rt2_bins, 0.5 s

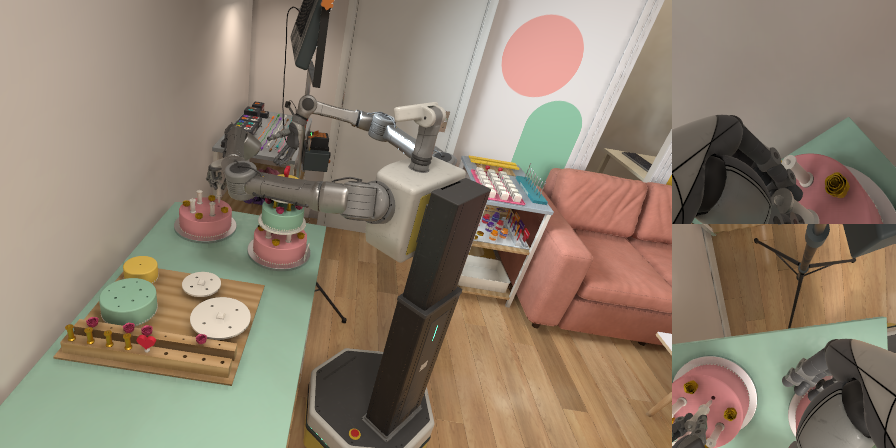R 703 72 340, 7 91 -41, -3 -41 -91, 104, tips 9 -10 133, 25 112 135, 6 113 135, -11 113 131. L 791 269 182, 3 3 -100, -70 -71 -5, 9, tips 16 -36 134, 26 -61 136, 7 -62 135, -11 -47 60. Base. Camera -629 1175 1027, 56 -66 -50, -70 -70 15

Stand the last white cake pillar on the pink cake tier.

0 128 128 128 128 128 128 0 128 128 128 128 128 128 128 128 128 128 128 128 128 129 115 128 128 128 255 128 128 128 128 128 128 128 128 128 128 128 128 128 128 128
